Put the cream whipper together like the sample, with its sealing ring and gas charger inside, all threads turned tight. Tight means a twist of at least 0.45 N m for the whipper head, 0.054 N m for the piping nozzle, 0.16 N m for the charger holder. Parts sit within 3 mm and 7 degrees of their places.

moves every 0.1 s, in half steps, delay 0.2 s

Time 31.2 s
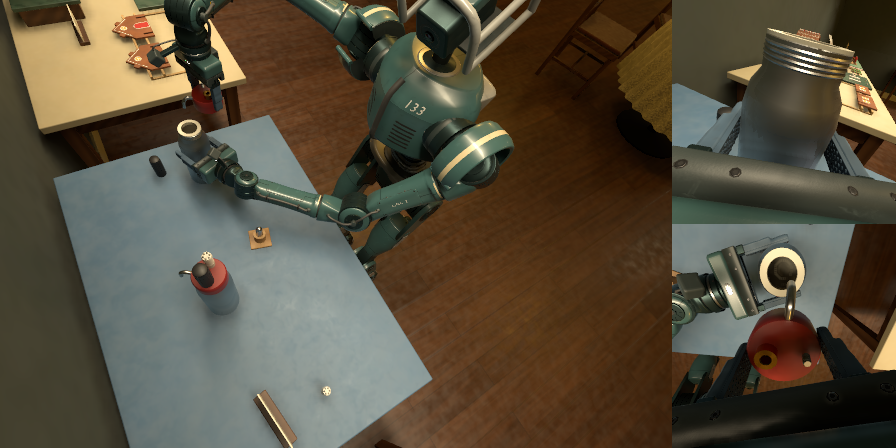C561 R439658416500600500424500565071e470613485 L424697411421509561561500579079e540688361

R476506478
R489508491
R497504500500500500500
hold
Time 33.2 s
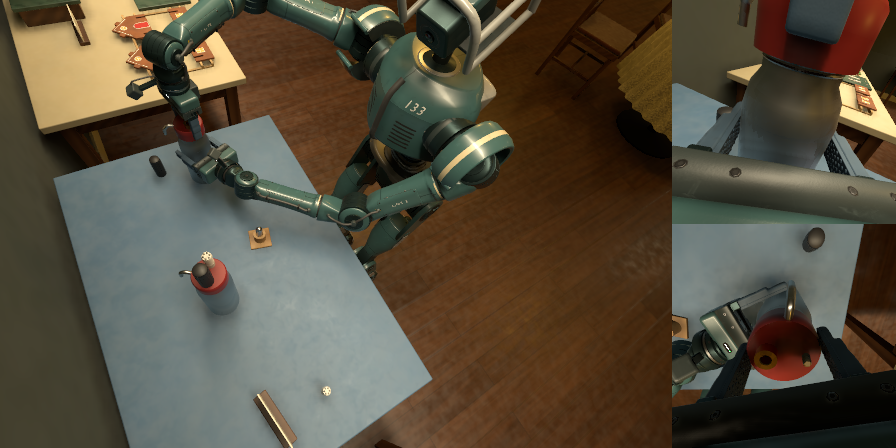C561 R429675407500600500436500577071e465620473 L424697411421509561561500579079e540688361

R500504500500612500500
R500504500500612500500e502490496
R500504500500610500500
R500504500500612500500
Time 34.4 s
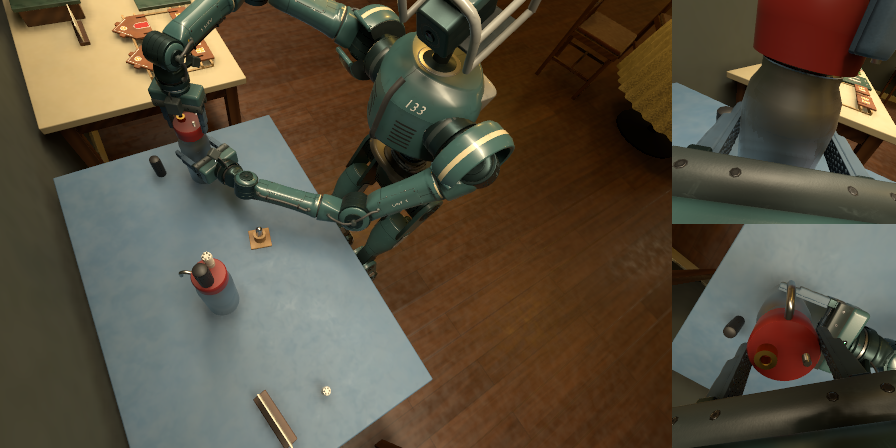C561 R429675407500600500598500481071e467614472 L424697411421509561561500579079e540688361

R497502500499610498500
R497502500499610498500e505484493
R497502500500612500500
R500502500500612500500e500500500
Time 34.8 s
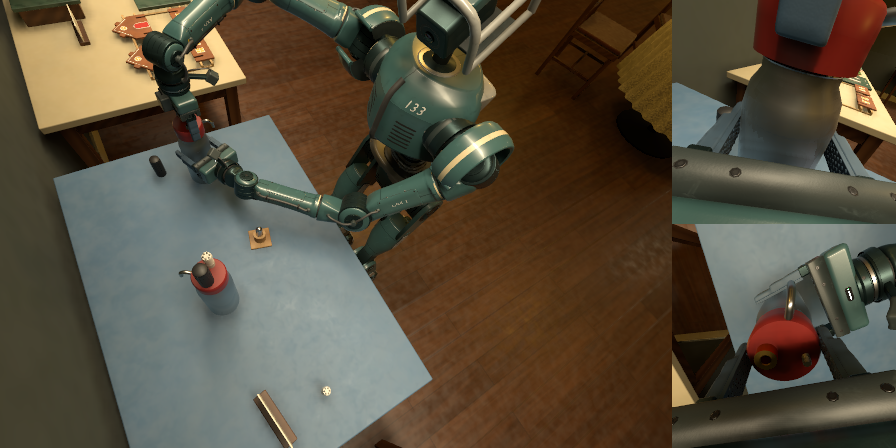C561 R429675407500600500552500415071e468611471 L424697411421509561561500579079e540688361

R498502501500612500500
R498502501499610498500
R498502501498612501500e500500503
R498502501500612500500
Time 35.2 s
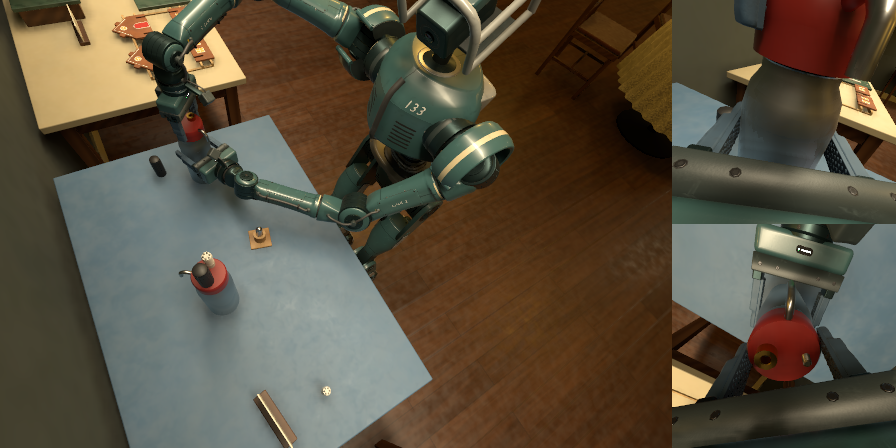C561 R429675407500600501472501404071e468609470 L424697411421509561561500579079e540688361

R498502501500612500500
R500502500500612500500
R500502500500606500500
R498502501500586500500
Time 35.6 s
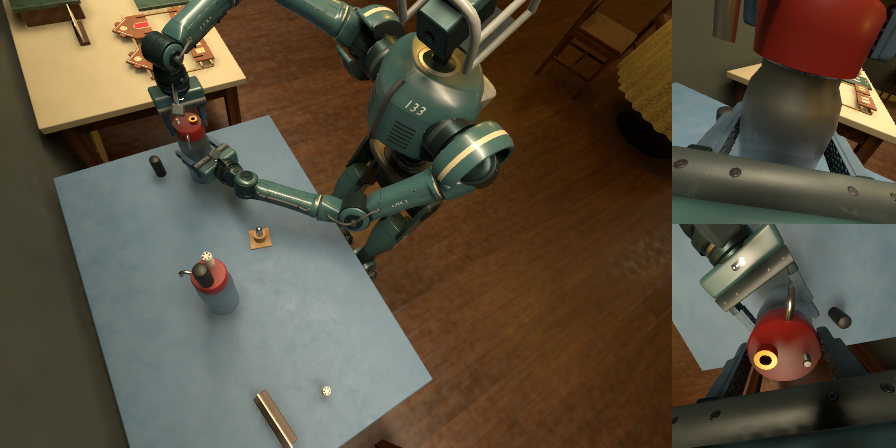C561 R429676407500600500410500457071e469609470 L424697411421509561561500579079e540688361

R498502501500562500500
R498500501500534500500
hold
hold
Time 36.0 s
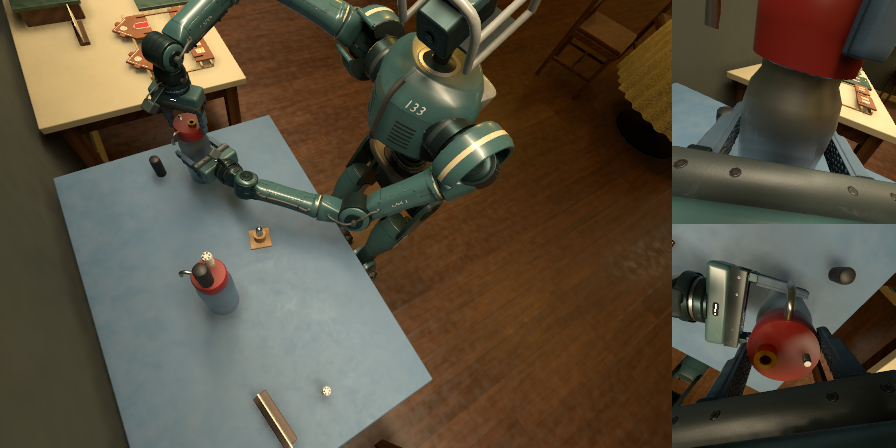C561 R429676407500600500402500520071e469607469 L424697411421509561561500579079e540688361

R500502500500500500517
hold
hold
hold
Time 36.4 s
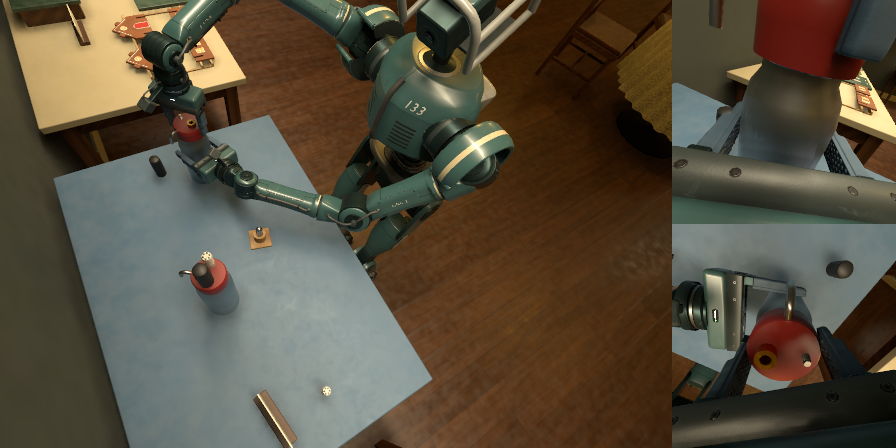C561 R429676407500600500403500525076e469606469 L424697411421509561561500579079e540688361

R501498502501498502500
R500488500500482500500
R500478500500466500500
R500472500500456500500
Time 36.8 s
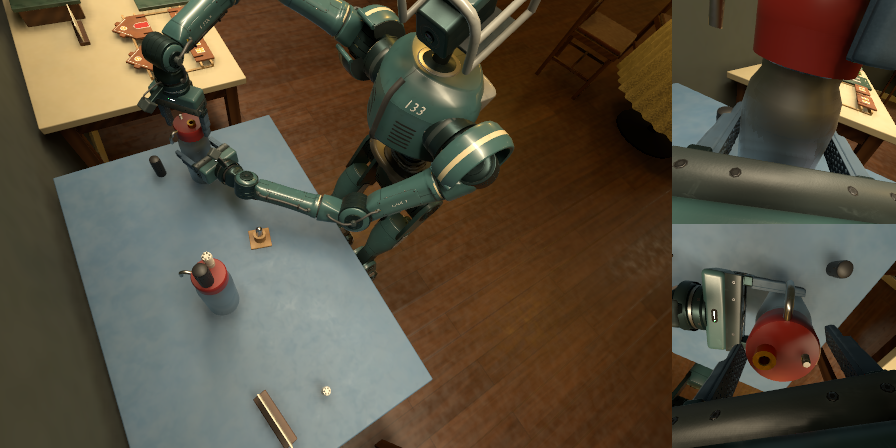C561 R429676408500600500403500525088e469606469 L424697411421509561561500579079e540688361

R502472499498450501500
R500478500500448500500
R500484500500446500500
R500494500500430500500
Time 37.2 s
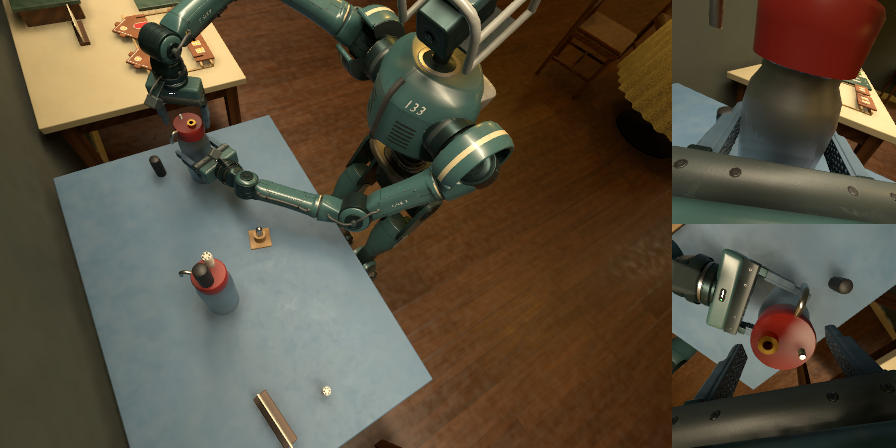C561 R429670407500600500400500494088e470606470 L424697411421509561561500579079e540688361

R500498500500410500500
R500500500500398500500
R500500500500390500500
R500500500500386500500e497508503
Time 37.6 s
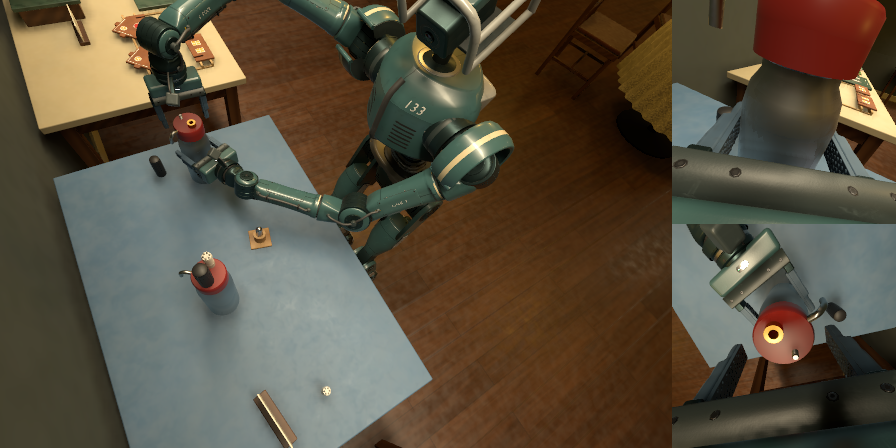C561 R429668407500600500418500443088e469607471 L424697411421509561561500579079e540688361

R500500500500384500500
R499500498498384501500
R500500500500384500500
R500500500501384502500
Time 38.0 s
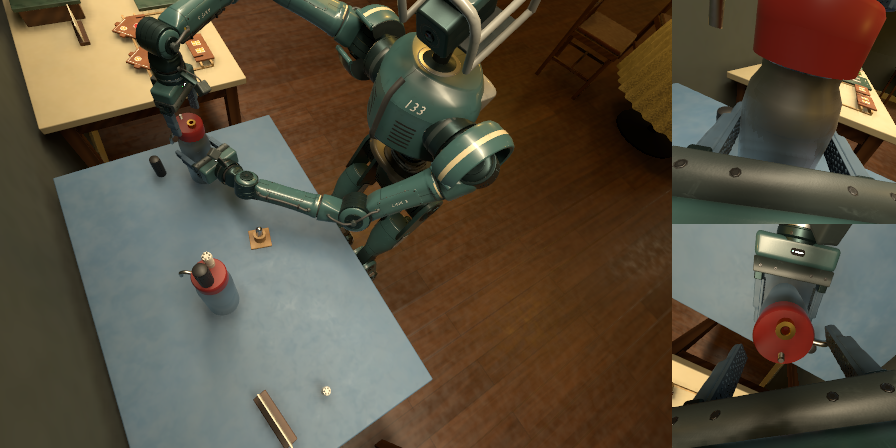C561 R429668407500600500488500401088e468610471 L424697411421509561561500579079e540688361

R500500500500384500500
R501502502500384500500e498506501
R500500500500386500500
R500498500500384500500
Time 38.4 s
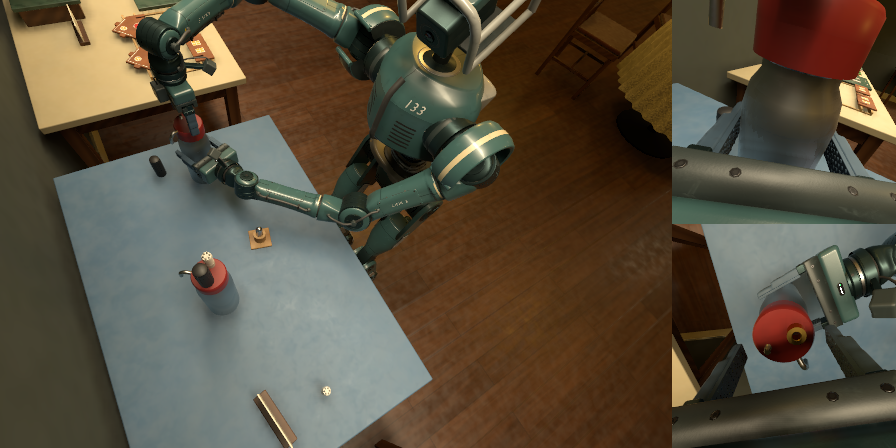C561 R429668407500600500569500427088e467613472 L424697411421509561561500579079e540688361

R500500500500384500500
R500502500500386500500
R500500500500384500500
R500500500500384500500e498504501
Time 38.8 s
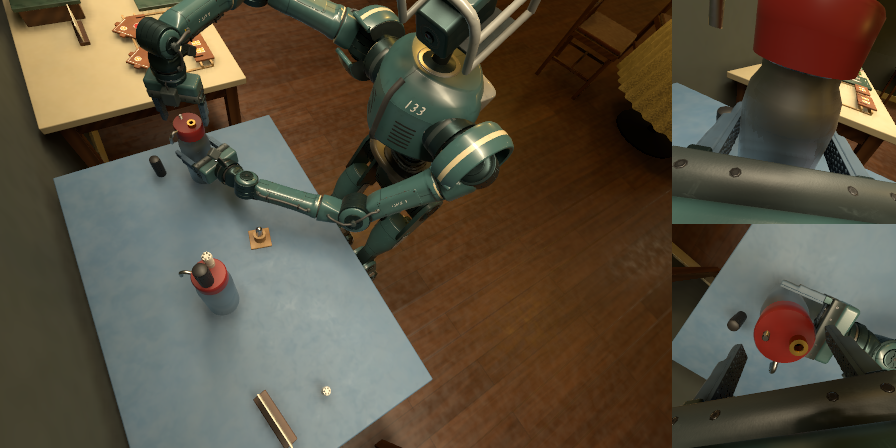C561 R429668407500600500600500506088e467615472 L424697411421509561561500579079e540688361

R500500500500384500500
R500498500500386500500
R500500500500388500500
R501502502500400500500
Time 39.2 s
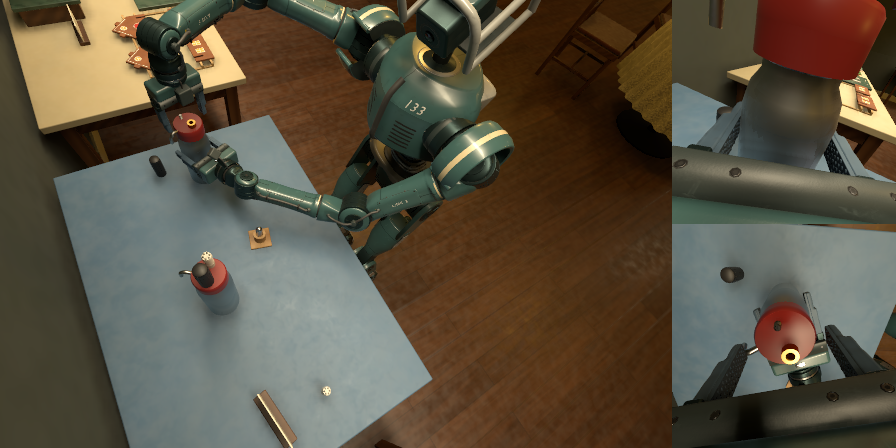C561 R429668407500600500559500581088e466617473 L424697411421509561561500579079e540688361

R501504502500414500500
R500508500500428500500e500502500
R500514500500438500500
R500520500500442500500
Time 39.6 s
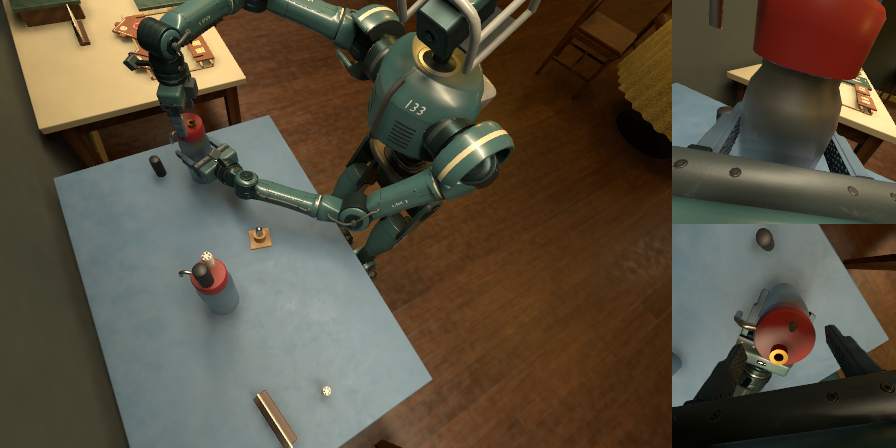C561 R429669407500600500488500599088e466619473 L424697411421509561561500579079e540688361

R500524500500442500500
R500524500500446500500
R500522500500456500472
R501514502500474500500
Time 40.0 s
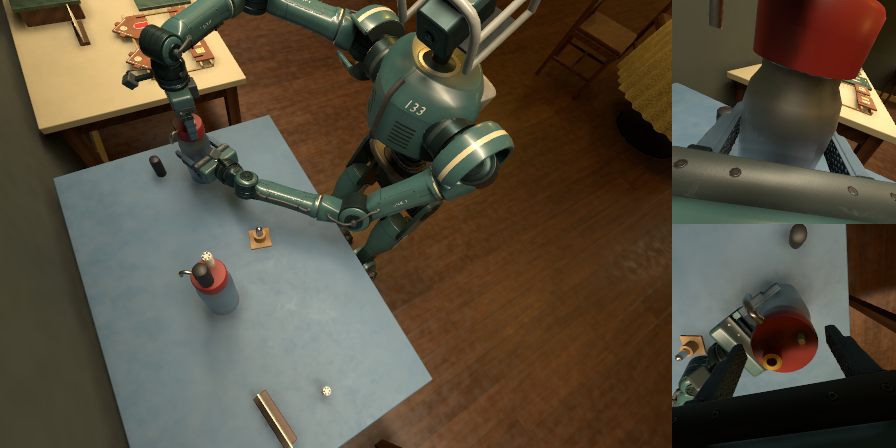C561 R429672407500600500450500587088e465621473 L424697411421509561561500579079e540688361

R500504500
hold
hold
R500500500
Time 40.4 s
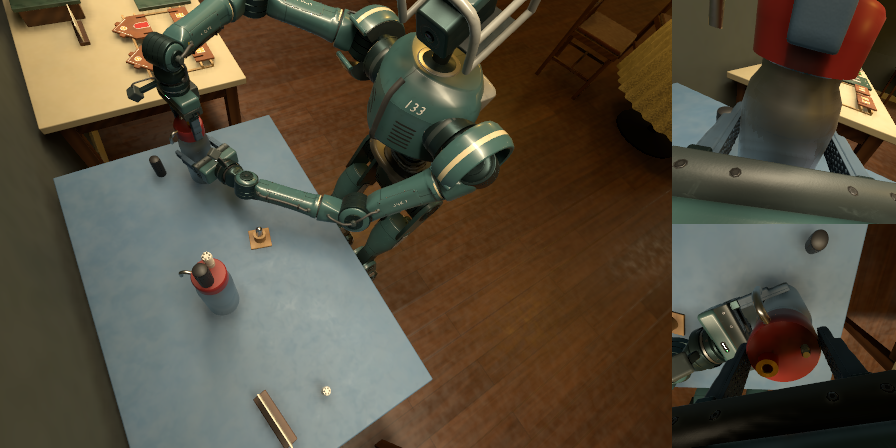C561 R429676407500600500429500570071e465623474 L424697411421509561561500579079e540688361

R500500500501504502500
R500500500500522500500
R500500500500546500500
R500500500500576500500
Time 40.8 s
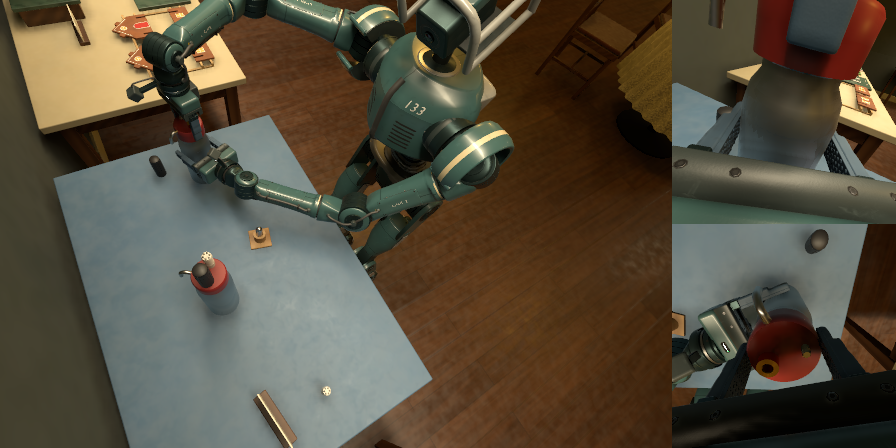C561 R429676407500600500429500571070e465623474 L424697411421509561561500579079e540688361

R500500500500600500500e502488499
R500500500500608500500
R500500500500610500500
R500500500500610500500
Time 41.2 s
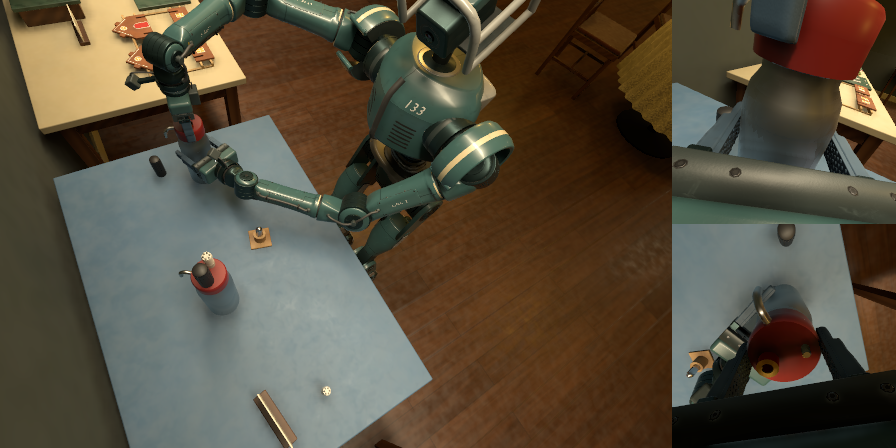C561 R429676407500600500475500597070e465622474 L424697411421509561561500579079e540688361

R500500500500610500500
R500500500500610500500e502488496
R500500500500610500500
R500500500500610500500
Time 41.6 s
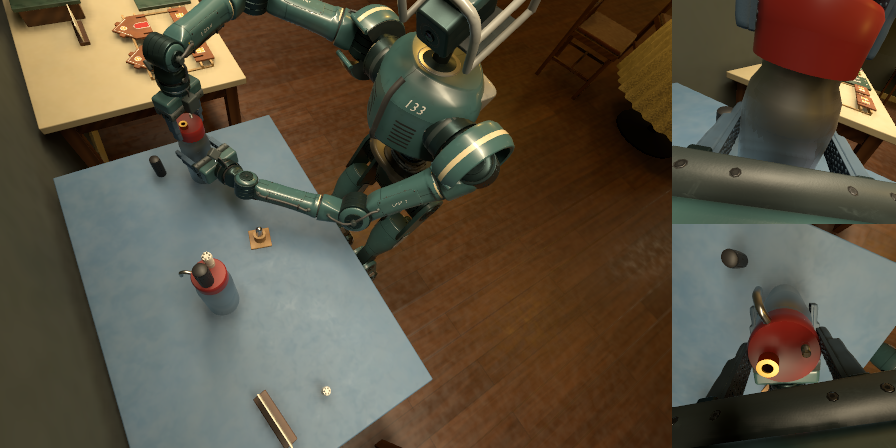C561 R429676407500600500546500589070e465621474 L424697411421509561561500579079e540688361

R499500498500612500500
R499500498500612500500
R499500498500610500500e503490497
R499500498500610500500
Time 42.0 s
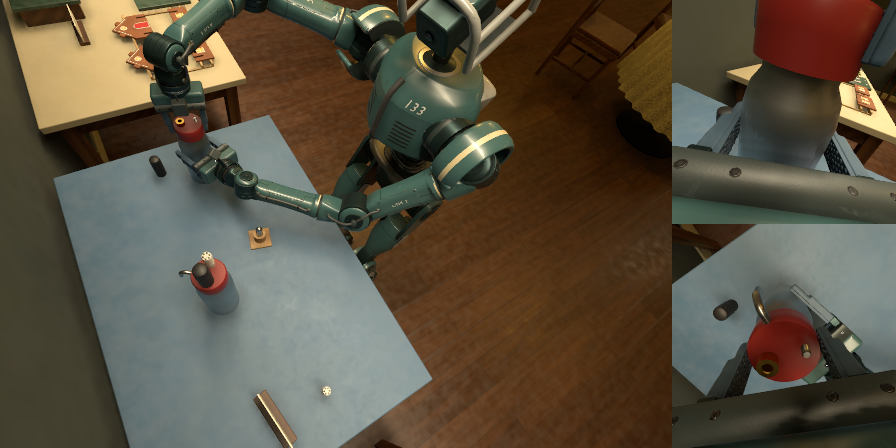C561 R429676407500600500599500516070e466619473 L424697411421509561561500579079e540688361

R499500498500610500500
R499500498500612500500e503490497
R499500498500610500500
R499500498500610500500
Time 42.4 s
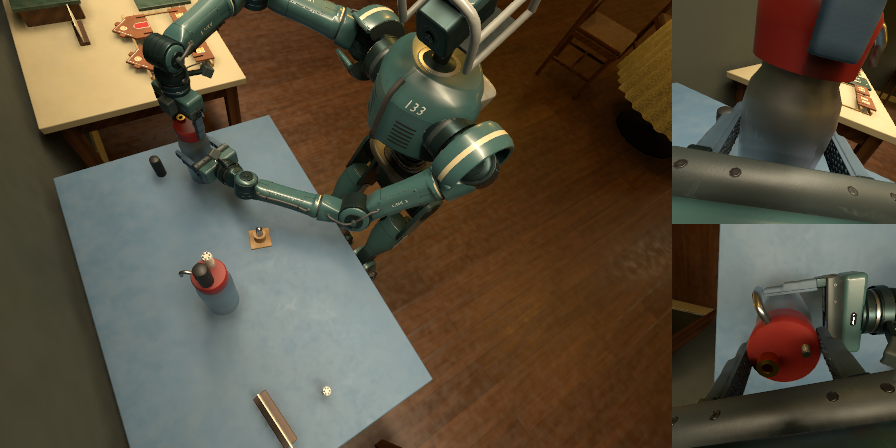C561 R429676407500600500578500438070e466617473 L424697411421509561561500579079e540688361

R499500498498610501500e503486497
R499500498498610501500
R499500498498610501500
R499500498498612501500
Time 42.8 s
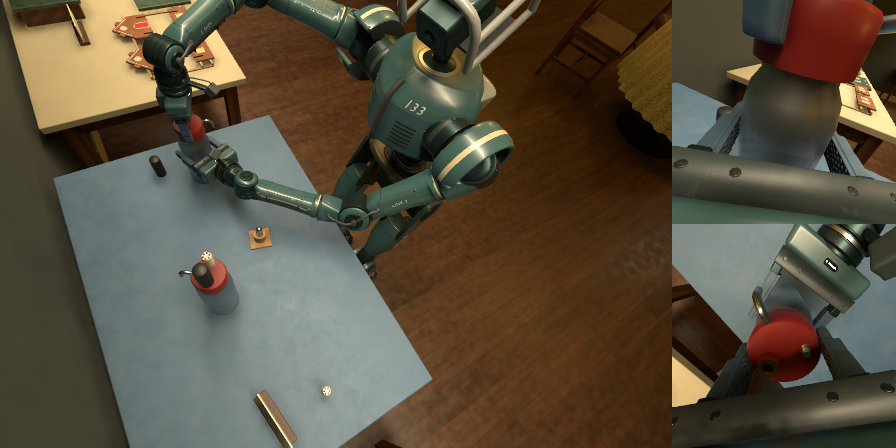C561 R429676407500600501507501400070e467615472 L424697411421509561561500579079e540688361

R497500500498612501500e505486496
R497500500498610501500
R499500498498610501500
R497500500498610501500
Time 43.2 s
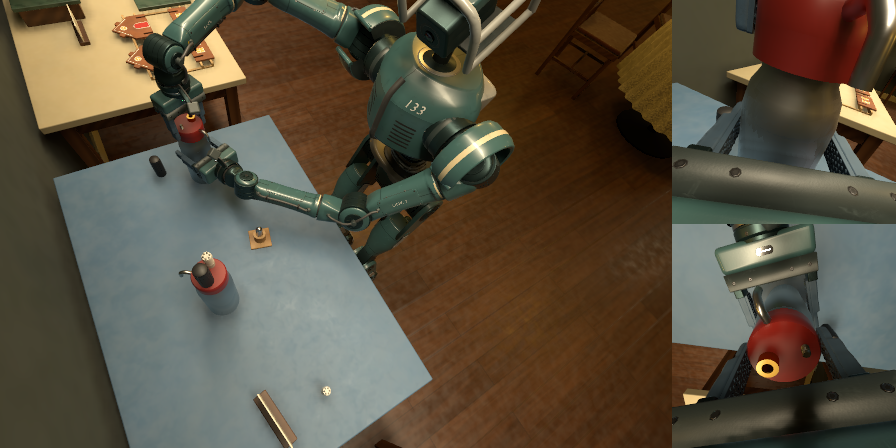C561 R429676407500600500431500428070e467612471 L424697411421509561561500579079e540688361

R500500500500606500500
R500500500500588500500e506484495
R500500500500562500500
R500500500500532500500
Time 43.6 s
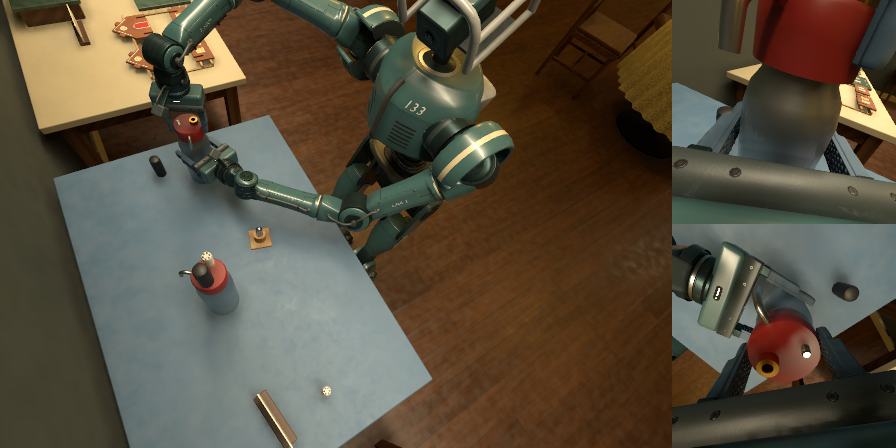C561 R429677407500600500400500491070e468610470 L424697411421509561561500579079e540688361

hold
R500500500500502500500
hold
R500500500500500500518
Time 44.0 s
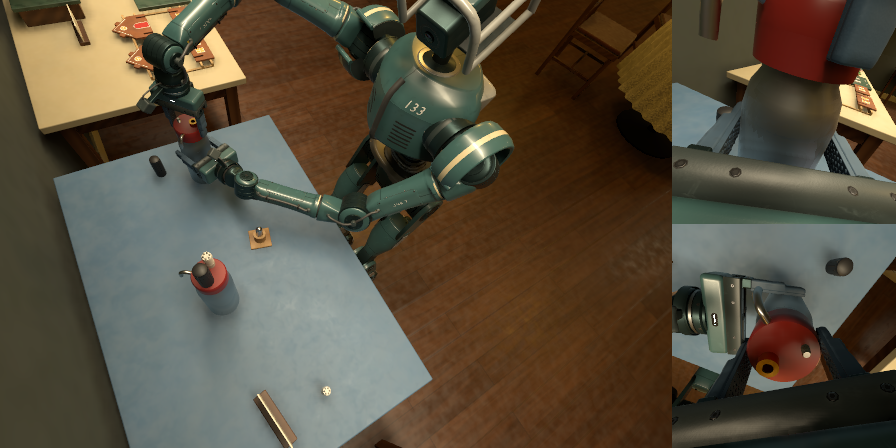C561 R429677407500600500404500530070e469608470 L424697411421509561561500579079e540688361

hold
hold
hold
R500498500500496500500
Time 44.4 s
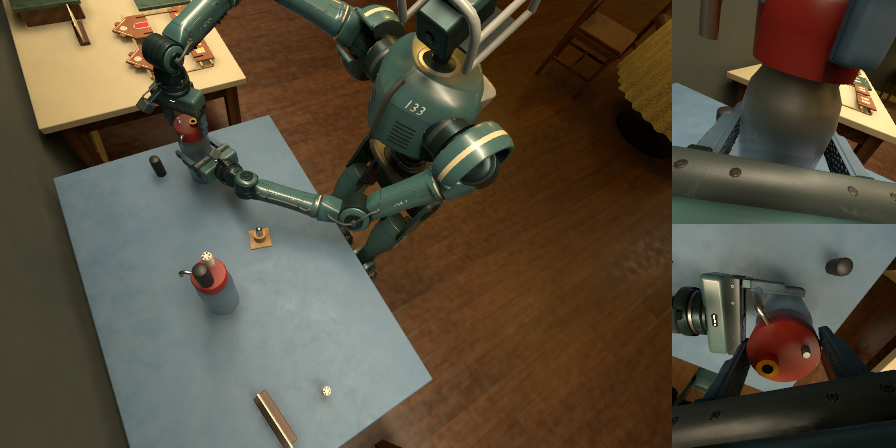C561 R429677407500600500405500530080e469608470 L424697411421509561561500579079e540688361

R500490500500476500500
R500484500500456500500
R500480500500442500500
R501480502500436500500
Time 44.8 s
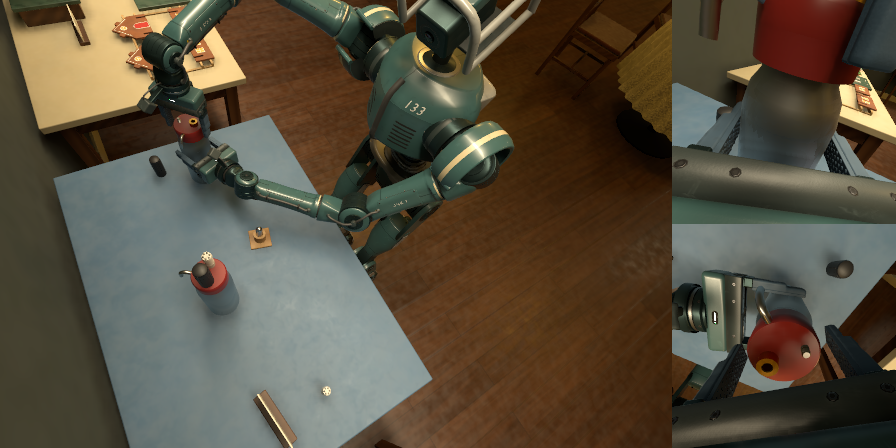C561 R429676407500600500403500522088e469608470 L424697411421509561561500579079e540688361

R500480500500428500500
R500482500500420500500
R498486501500422500500
R498490501498424501500
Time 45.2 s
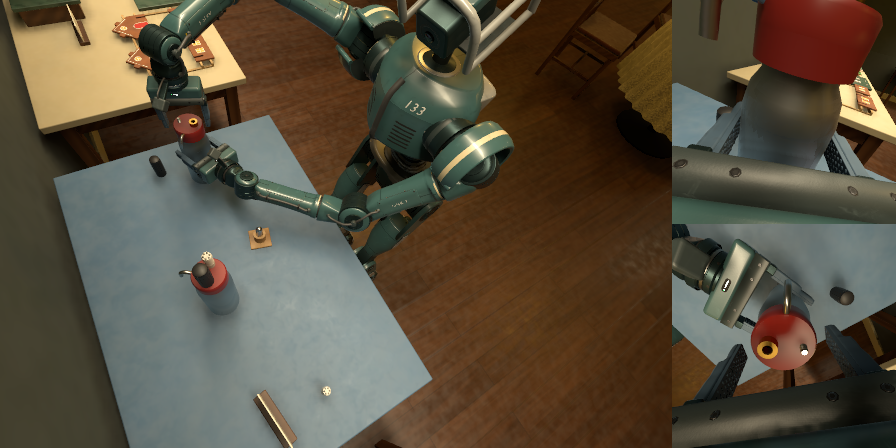C561 R429671407500600500403500475088e469609471 L424697411421509561561500579079e540688361

R500496500498414501500
R501500502501402502500e498504501
R502500499501392502500
R502498499500388500500
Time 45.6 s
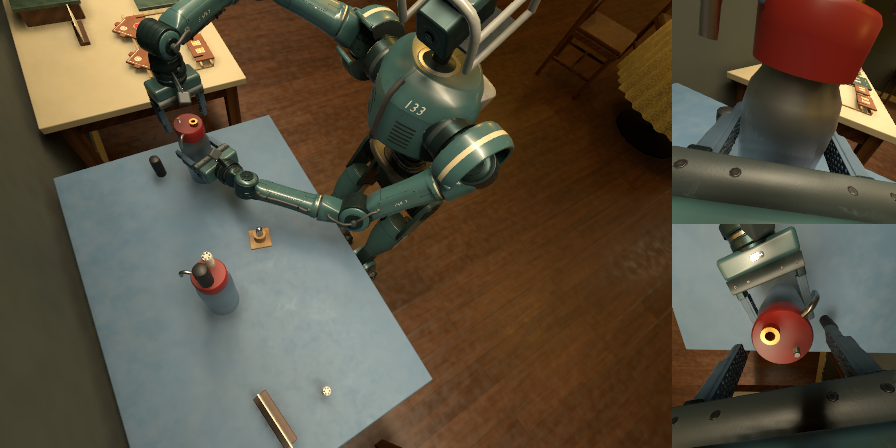C561 R429669407500600500436500423088e468610472 L424697411421509561561500579079e540688361

R500500500500386500500
R498500501500386500500
R500500500500386500500
R500500500500388500500e498506501
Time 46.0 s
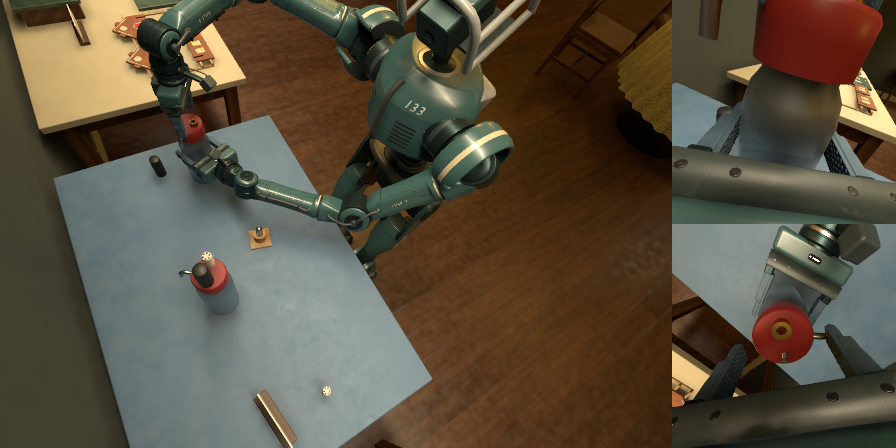C561 R429669407500600500514500401088e467612472 L424697411421509561561500579079e540688361

R500500500500388500500
R500500500500386500500
R501502502500386500500
R501500502500386500500
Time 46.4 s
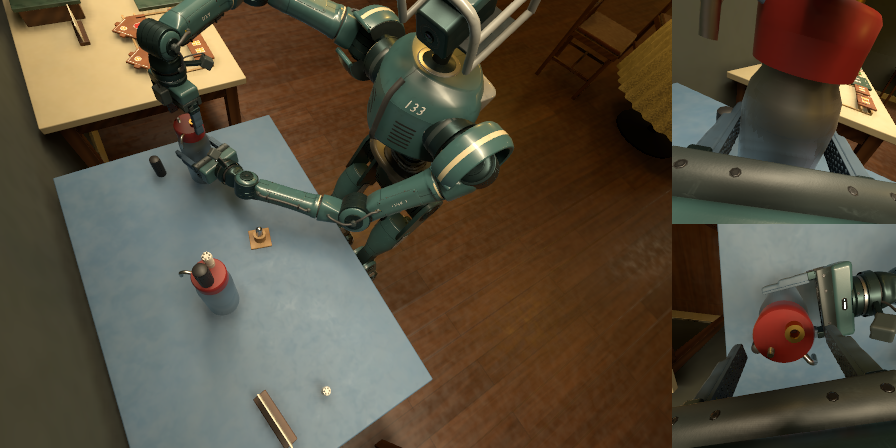C561 R429669407500600500584500445088e467615472 L424697411421509561561500579079e540688361

R500500500500386500500e498506501
R499500498500386500500
R500500500500386500500
R500500500500386500500
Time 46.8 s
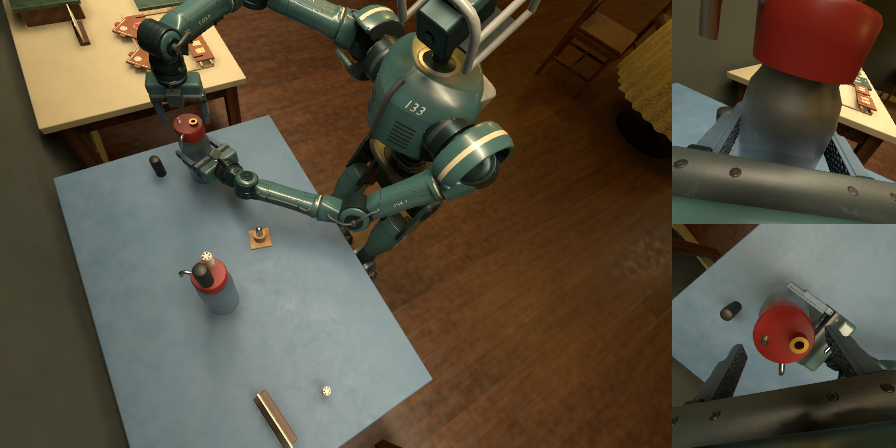C561 R429669407500600500596500528088e466617473 L424697411421509561561500579079e540688361

R500500500500386500500e499504498
R500500500500386500500
R500498500500386500500
R501500502500390500500
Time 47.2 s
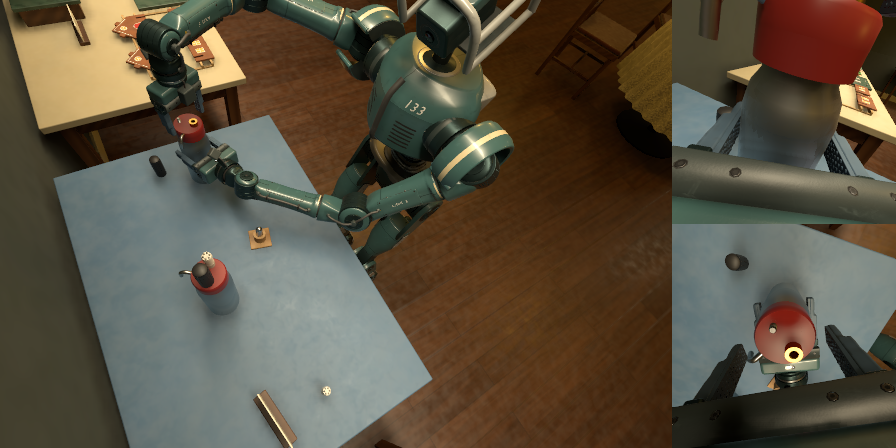C561 R429669407500600500541500591088e466619473 L424697411421509561561500579079e540688361

R501502502500408500500
R500504500500430500500
R500512500500444500500
R500524500500454500500e498506501
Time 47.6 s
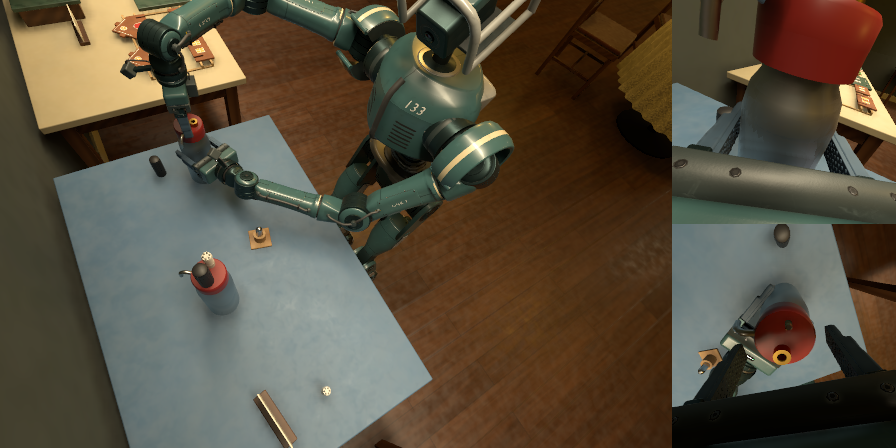C561 R429669407500600500464500593088e465620473 L424697411421509561561500579079e540688361

R500532500500462500500
R500534500500470500472
R501522502500484500500
hold
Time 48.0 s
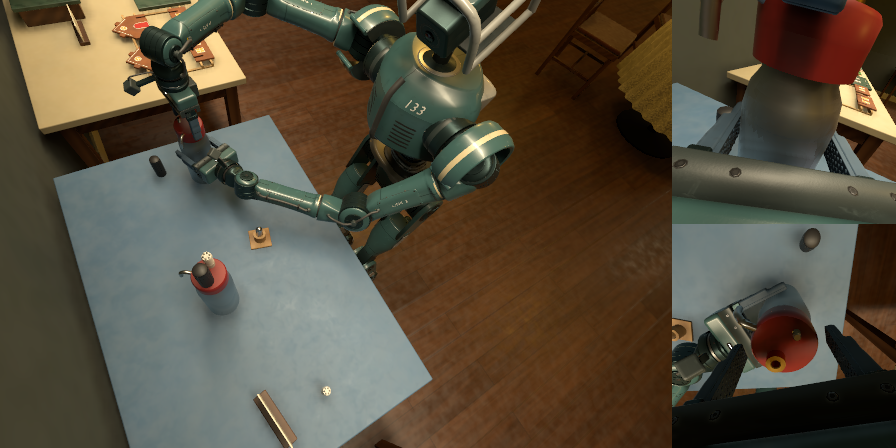C561 R429674407500600500433500574088e465622473 L424697411421509561561500579079e540688361

R500500500
R499500498500500500500
hold
R500500500500504500500
